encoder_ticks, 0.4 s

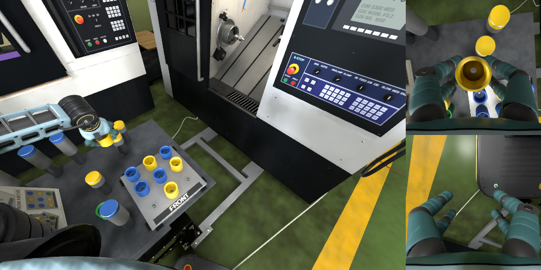R joints 9 16 -114 34 6 -16 17, 87 -234 509, 0 0 -100, 0 100 0, 63, tips 19 -40 131, 19 40 131, -19 40 131, -19 -40 131. L joints 86 97 -101 114 -122 68 -13, 413 524 1015, 28 33 -90, 78 -63 0, 33, tips 19 24 130, 19 -25 130, -19 -29 131, -19 29 131. Torso joints 809. Base. Head 17 49. Camera 126 25 1507, 63 19 -75, 30 -96 0
2148,2231,751,2432,2120,1871,2241,63,19,-40,131,19,40,131,-19,40,131,-19,-40,131,3024,3154,895,3347,662,2818,1898,33,19,24,130,19,-25,130,-19,-29,131,-19,29,131,809,0,0,2048,2244,2602

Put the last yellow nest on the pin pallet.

2148,2231,751,2431,2120,1871,2241,63,19,-39,131,19,40,131,-19,40,131,-19,-40,131,2988,3086,881,3470,616,2983,2303,18,19,12,127,19,-6,124,-19,-5,123,-19,5,124,809,0,0,2048,2243,2602
